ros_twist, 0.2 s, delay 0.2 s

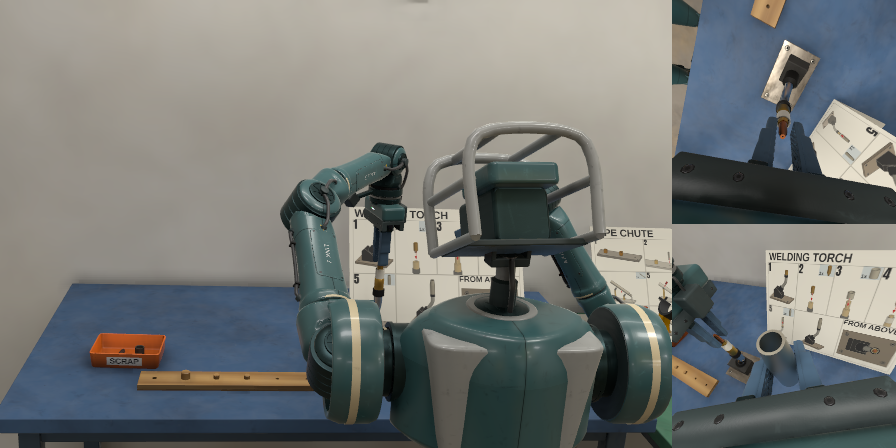R 546 -82 295, 71 44 -54, 53 -85 1, 25. L 558 91 233, -1 0 -100, 98 21 -1, 18. Base. Camera -1068 371 766, 96 -11 -27, -10 -99 5

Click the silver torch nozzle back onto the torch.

right_twist: {linear: {x: 0.000, y: 0.000, z: 0.000}, angular: {x: 0.00, y: 0.00, z: 0.00}}
right_gripper: {position: 0.000}
left_twist: {linear: {x: 0.001, y: 0.003, z: -0.002}, angular: {x: 0.00, y: -0.01, z: 0.13}}
left_gripper: {position: 0.000}
cmd_vel: {linear: {x: 0.000, y: 0.000}, angular: {z: 0.00}}
